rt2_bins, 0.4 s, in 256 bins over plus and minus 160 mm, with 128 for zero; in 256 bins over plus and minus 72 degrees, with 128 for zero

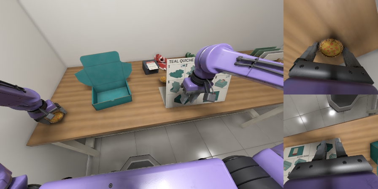R 361 -250 179, -1 0 -100, -1 100 0, 30. L 434 473 20, 11 10 -99, -68 73 0, 83. Base. Camera 126 -8 542, 62 -7 -78, -11 -99 0

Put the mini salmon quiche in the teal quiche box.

0 128 128 128 128 128 128 173 128 128 127 128 128 128 82 128 128 128
